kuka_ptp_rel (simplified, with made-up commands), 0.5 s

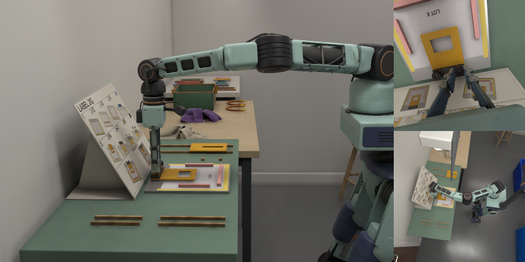R joints -38 81 -74 62 -105 -80 155, 669 89 57, 1 -1 -100, -5 100 -1, 25. Torso joints 417. Base. Camera 424 1607 514, 8 -97 -23, -100 -7 -2

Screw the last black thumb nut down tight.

PTP_REL {A1 0.36, A2 -1.30, A3 2.11, A4 0.14, A5 -2.23, A6 1.20, A7 -28.14}
GRIP(40.2)
